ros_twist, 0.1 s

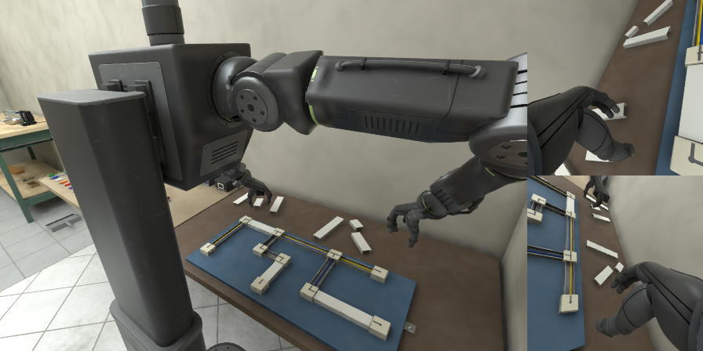R 359 -397 140, 0 0 -100, 64 77 0, 50, tips 13 8 104, 20 71 105, 5 71 106, -8 34 56, -18 33 50. L 422 113 43, 0 1 -100, -78 63 1, 50, tips 13 -8 104, 20 -70 105, 5 -70 105, -9 -34 55, -18 -33 48. Base. Camera -282 -465 580, 72 56 -42, 60 -80 -5

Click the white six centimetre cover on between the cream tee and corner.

right_twist: {linear: {x: 0.000, y: 0.000, z: 0.000}, angular: {x: 0.00, y: 0.00, z: 0.00}}
right_gripper: {position: 0.050}
right_thumb: {thumb_x: 0.000, thumb_y: 0.000, thumb_z: 0.000}
right_index: {index_x: 0.000, index_y: 0.000, index_z: 0.000}
right_middle: {middle_x: 0.000, middle_y: 0.000, middle_z: 0.000}
right_ring: {ring_x: 0.000, ring_y: 0.000, ring_z: 0.000}
right_little: {little_x: 0.000, little_y: 0.000, little_z: 0.000}
left_twist: {linear: {x: 0.135, y: 0.112, z: -0.025}, angular: {x: -0.01, y: 0.01, z: -0.94}}
left_gripper: {position: 0.050}
left_thumb: {thumb_x: 0.000, thumb_y: 0.000, thumb_z: 0.000}
left_index: {index_x: 0.000, index_y: 0.000, index_z: 0.000}
left_middle: {middle_x: 0.000, middle_y: 0.000, middle_z: 0.000}
left_ring: {ring_x: 0.000, ring_y: 0.000, ring_z: 0.000}
left_little: {little_x: 0.000, little_y: 0.000, little_z: 0.000}
cmd_vel: {linear: {x: 0.000, y: 0.000}, angular: {z: 0.00}}
